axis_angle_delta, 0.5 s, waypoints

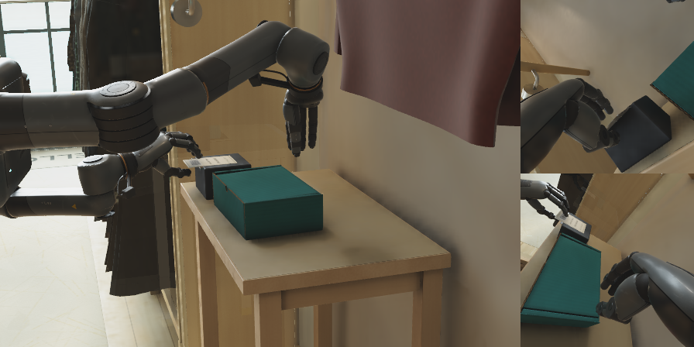R 661 -22 174, 0 6 -100, 14 99 6, 22, tips 16 28 124, 25 66 125, 6 66 125, -14 66 121. L 454 259 80, 75 46 -48, -50 -10 -86, 30, tips 17 -23 124, 26 -70 125, 6 -70 124, -15 -70 121. Base. Camera 460 -1446 511, 9 96 -26, 99 -10 -3

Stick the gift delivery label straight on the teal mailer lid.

right position: 0.0 0.0 0.0; gripper: 2.2; thumb: 0.0 0.0 0.0; index: 0.0 0.0 0.0; middle: 0.0 0.0 0.0; ring: 0.0 0.0 0.0
left position: 0.0 0.0 0.0; gripper: 1.3; thumb: 0.0 -1.0 0.0; index: 0.0 0.9 0.0; middle: 0.0 0.9 0.0; ring: 0.0 0.9 0.0
base: 0.0 0.0 0.0
